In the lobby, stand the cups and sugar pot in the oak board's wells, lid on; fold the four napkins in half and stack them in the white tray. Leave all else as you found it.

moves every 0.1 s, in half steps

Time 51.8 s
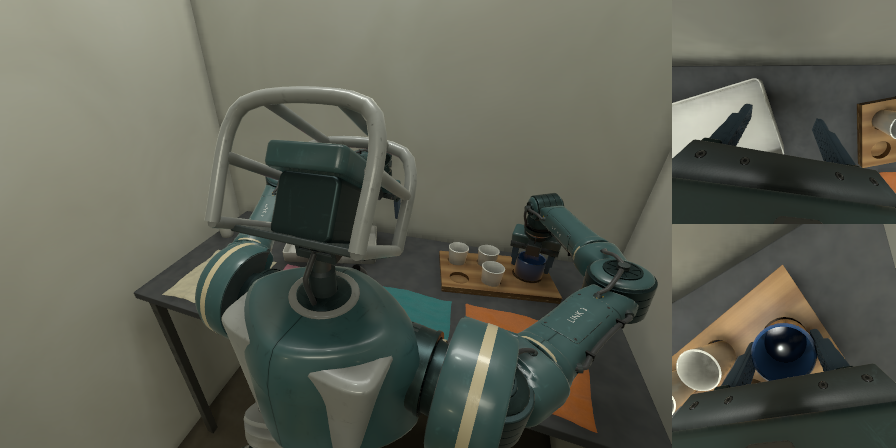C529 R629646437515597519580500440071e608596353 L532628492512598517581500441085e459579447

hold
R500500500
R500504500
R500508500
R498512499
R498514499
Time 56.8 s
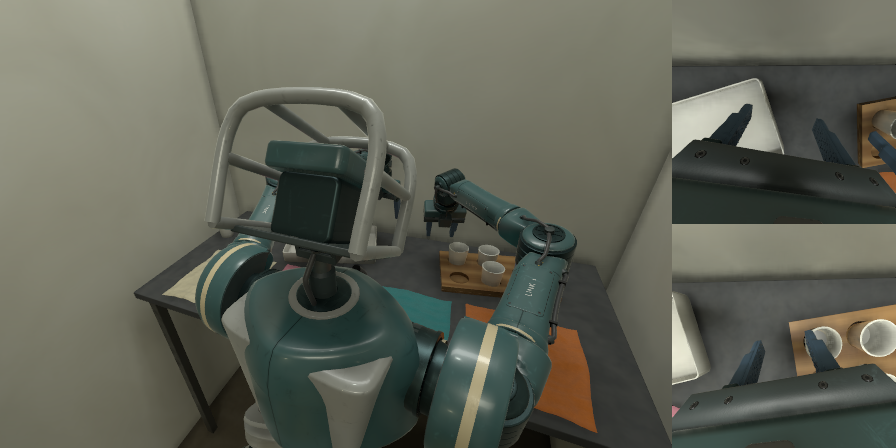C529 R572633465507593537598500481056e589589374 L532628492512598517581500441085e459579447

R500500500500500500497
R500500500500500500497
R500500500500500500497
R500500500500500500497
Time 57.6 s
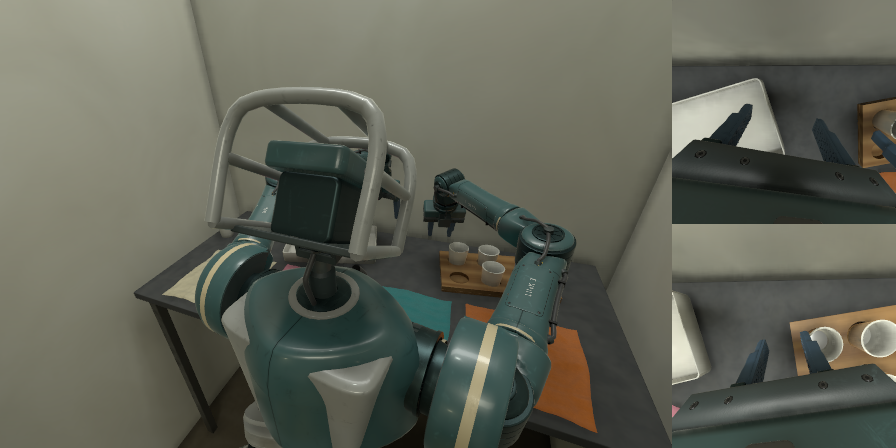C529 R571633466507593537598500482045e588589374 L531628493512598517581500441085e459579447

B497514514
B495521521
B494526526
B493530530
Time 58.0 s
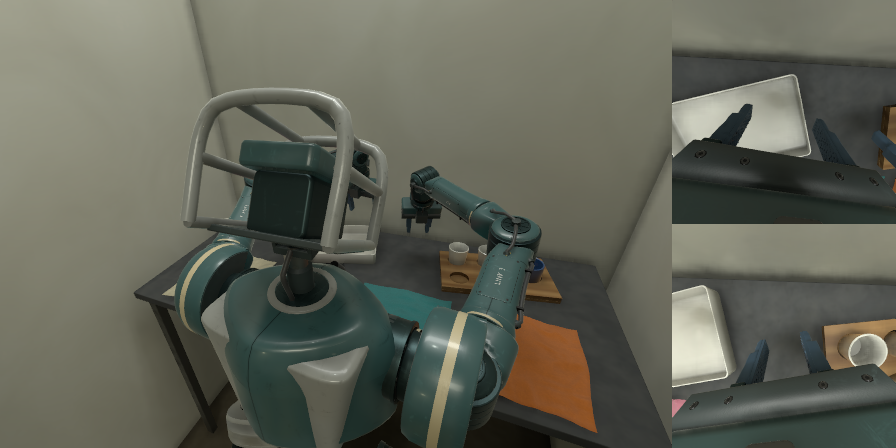C529 R553633474504593537599500488045e578589382 L511628498511598518585500447085e445579448

B493533533
B492534535
B492534535
B493532533
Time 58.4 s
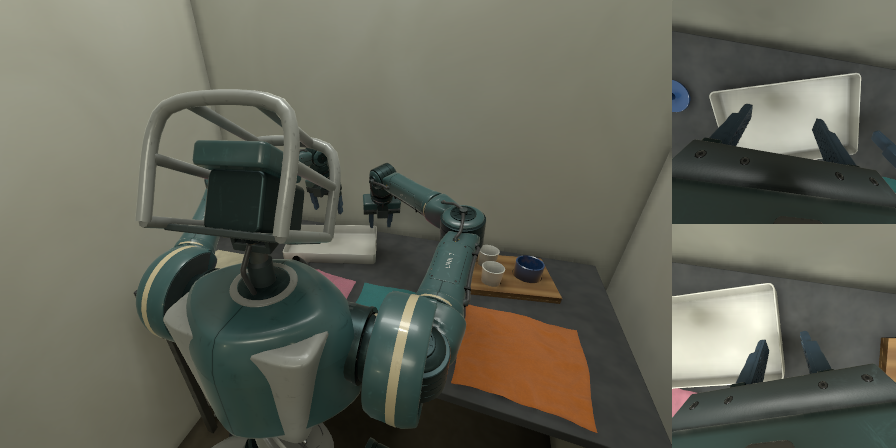C529 R524633485501593537600500498045e559589396 L480628505509598518590500456085e420579448

B494530530
B495525526
B496519520
B497513513
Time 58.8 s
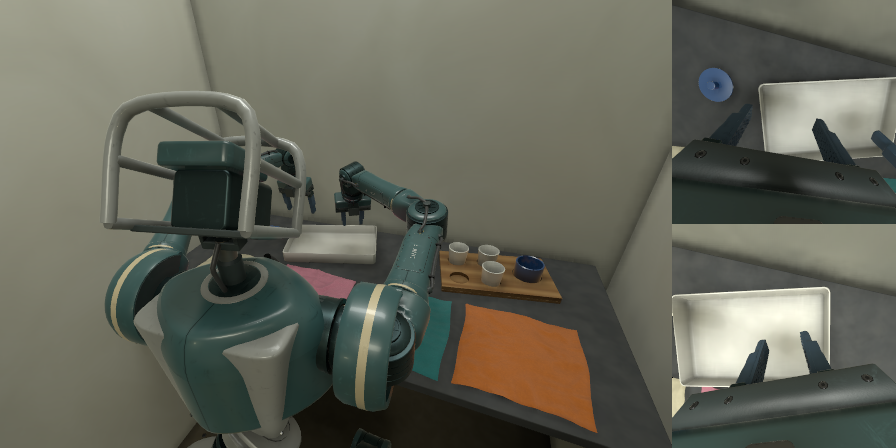C529 R504633491498593537600500505045e543589405 L458628507508598519593500462085e400579446

B498506506
B500504504
B502507508
B504515516
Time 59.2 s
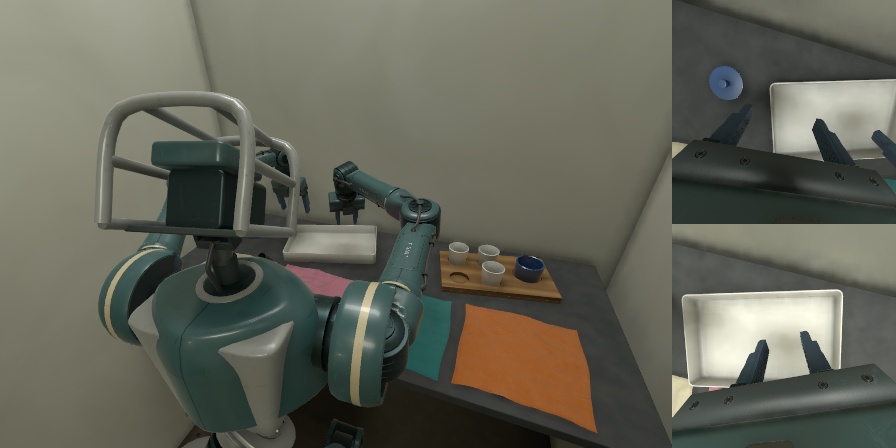C529 R499633493497593537600500507045e539589408 L453628508507598519593500464085e396579446

B505522523
B506528528
B507532532
B507534535
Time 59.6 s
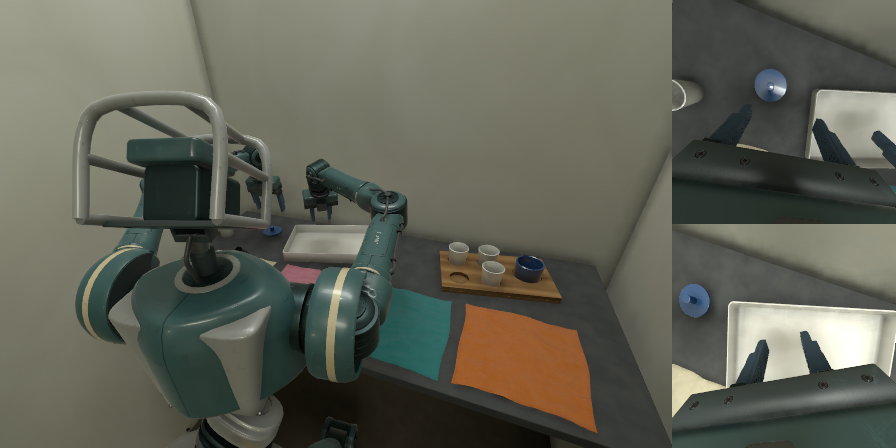C529 R474633502494593537599500516045e524589420 L427628514506598520596500472085e378579447

B507535537
B507534536
B507532534
B507529530
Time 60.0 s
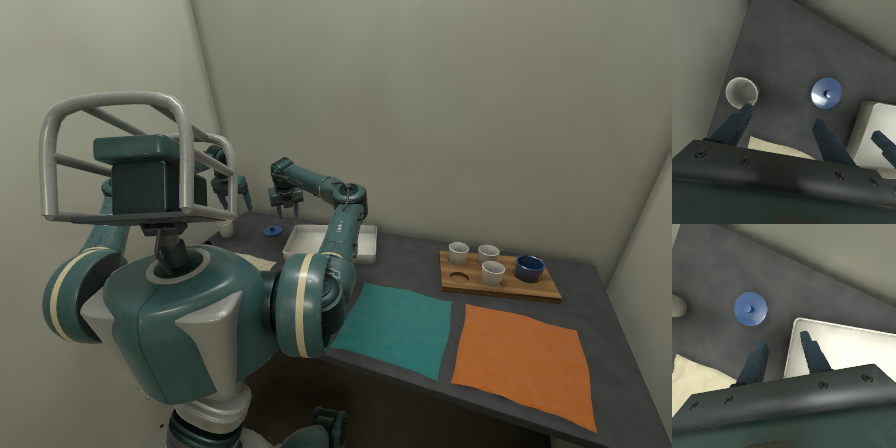C529 R444633511490593536596500526045e502589435 L396628518504598520598500482085e354579445

B506524525
B504519520
B502512513
hold
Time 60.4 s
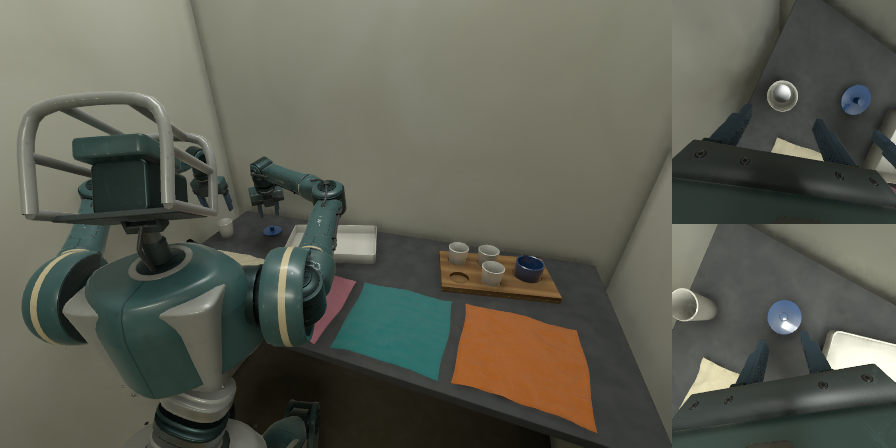C529 R429633514489593535595500531045e489589442 L381628518503598520599500488085e340579444

hold
hold
hold
hold
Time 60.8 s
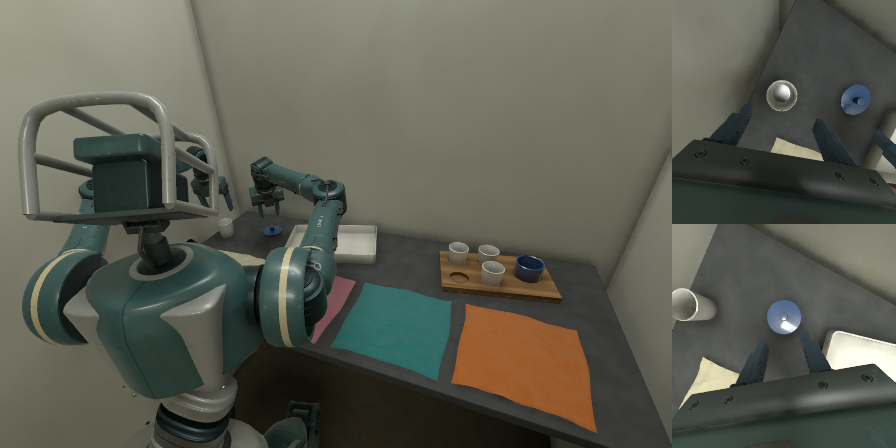C529 R430633514488593536595500531045e489589442 L382628518503598520599500487085e341579444

hold
hold
R498508505 L498510504
R496520514500500500497 L499524508
R491538525 L498544514
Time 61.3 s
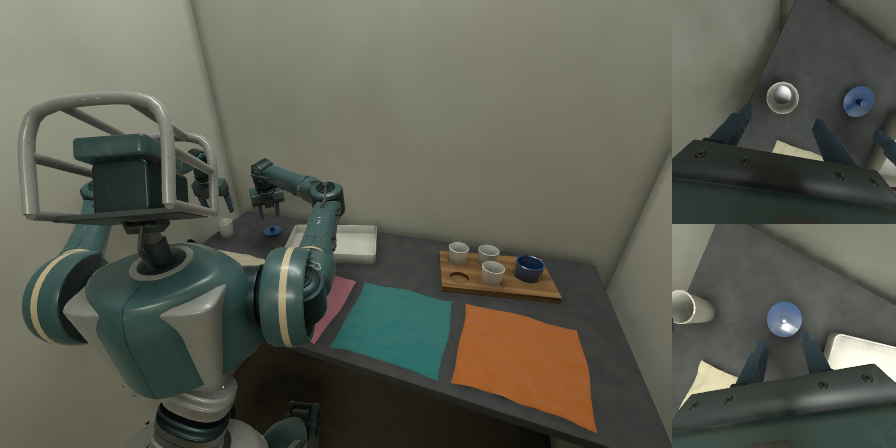C529 R429636516488593535595500531042e488590442 L381631519502598520599500487085e341580444

R488552532 L498558519
R489554530 L498564521
R491548526 L501560518
R493540521 L501552513
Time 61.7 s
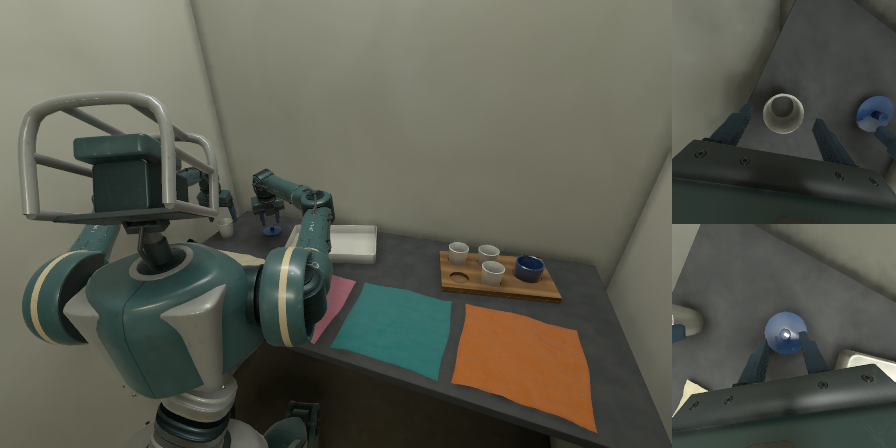C529 R427646522488593535595500531042e481597444 L381644523502598520599500487085e343587447

R495534515 L500544511
R496530509 L500538509e509514504
R496526509 L502534505
R497518507 L503524503
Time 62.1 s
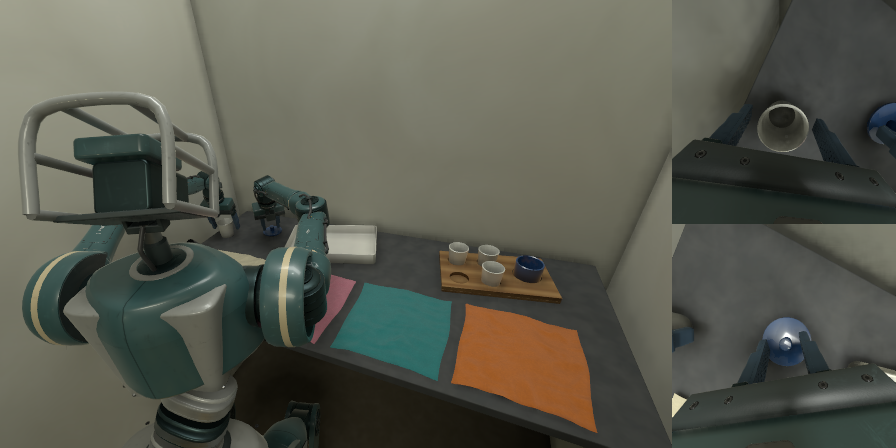C529 R426652524488593536595500531042e477600444 L381652525502598520599500487085e345591448

R498512504 L501516503
hold
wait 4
R502500501
hold
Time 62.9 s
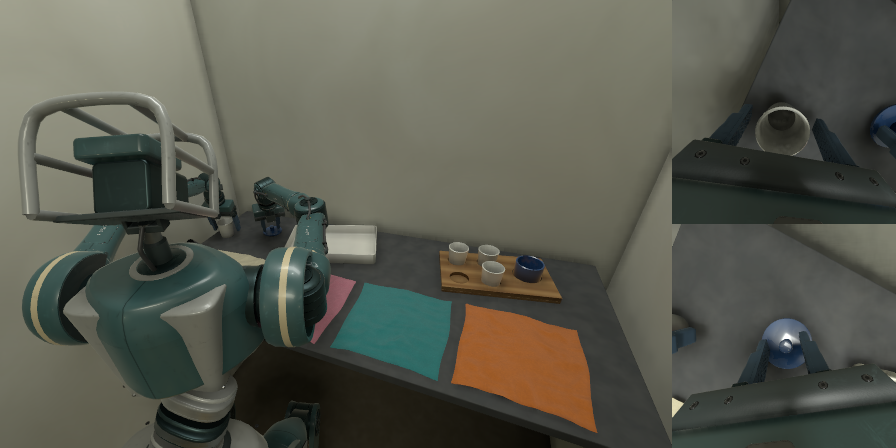C529 R426653525488593536595500531042e476601444 L381654525502598520599500487085e345593448

R502500501
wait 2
R502500501500500500497 L500500500500500500497
R502502501
R502502501 L500500500500500500497
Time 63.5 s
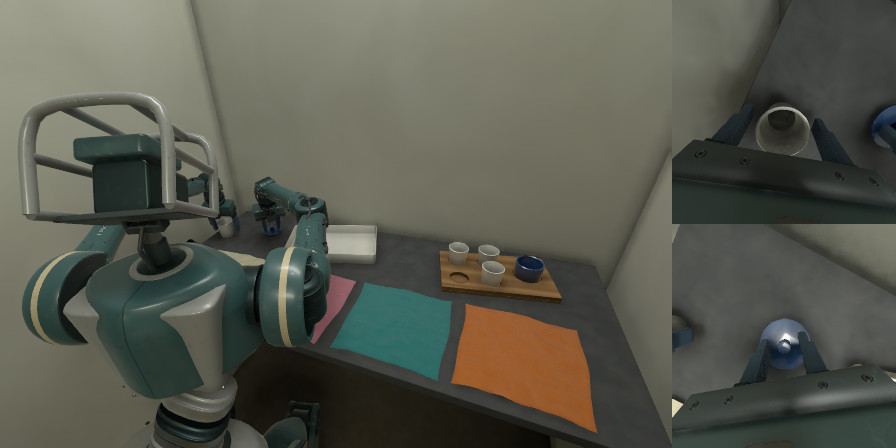C529 R427653525488593536595500531039e476601444 L381654525502598520599500487082e345593448

R502500501500500500497
L500500500500500500497
R500500500500500500497
L500502500500500500497
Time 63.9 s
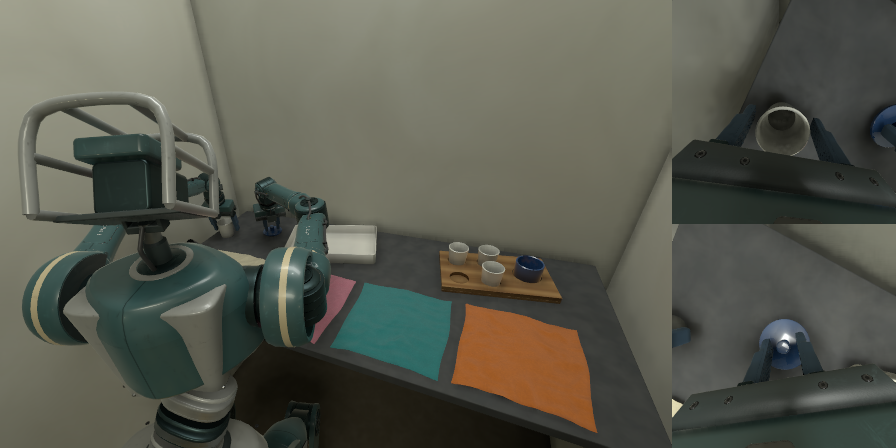C529 R427653525488593536595500531033e476602444 L381654525502598520599500488076e345593448

R500500500500500500497
L500500500500500500497
R500500500500500500497
L500500500500500500497
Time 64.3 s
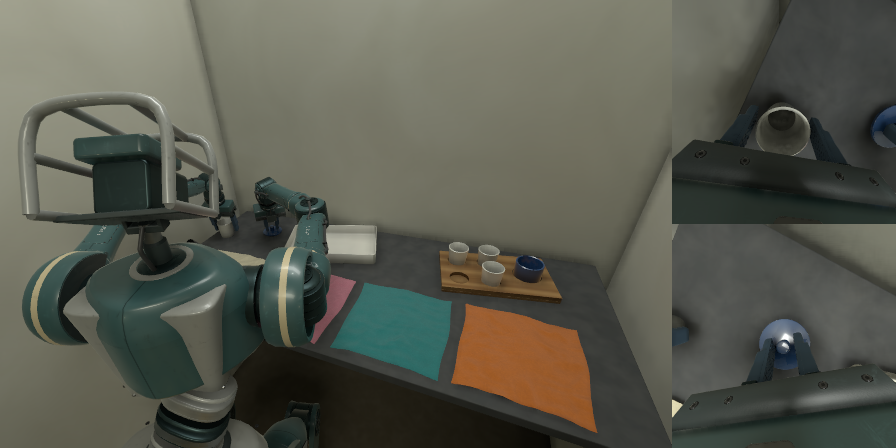C529 R427653525488593536595500531027e476602444 L381654525502598520599500488070e345593448

R500500500500500500497
L500500500500500500497
R500500500500500500497
L500500500500500500497
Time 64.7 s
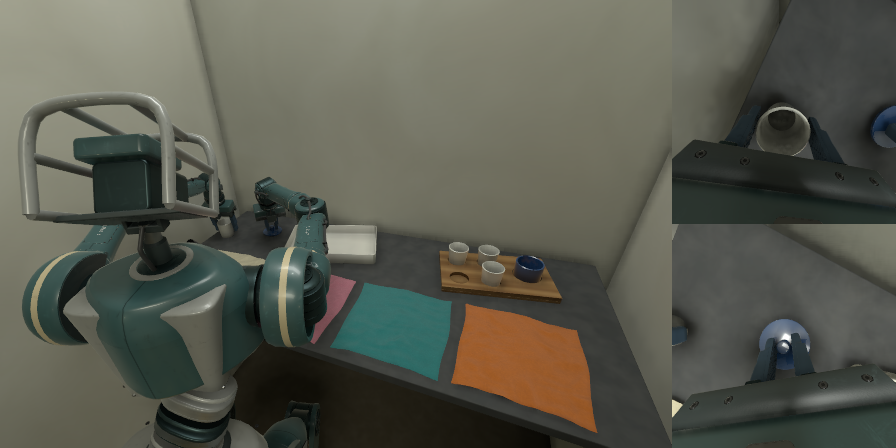C529 R427653525488593536595500531021e476602444 L381654525502598520599500488064e345593448

R500500500500500500497
L500500500500500500497
R500500500500500500497
L500500500500500500497
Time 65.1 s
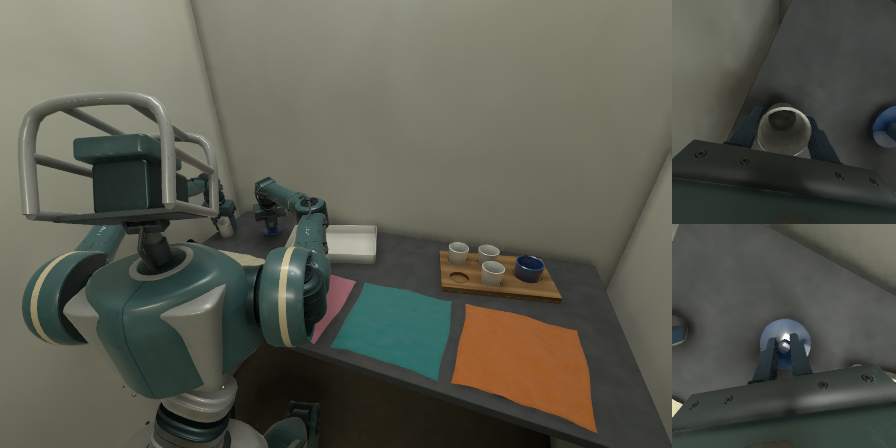C529 R427653525488593536595500531017e476602444 L381654525502598520599500488057e345593448

R500500500500500500497
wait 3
R500494500 L500492500
R500484500 L500484500
R500470500 L500468500
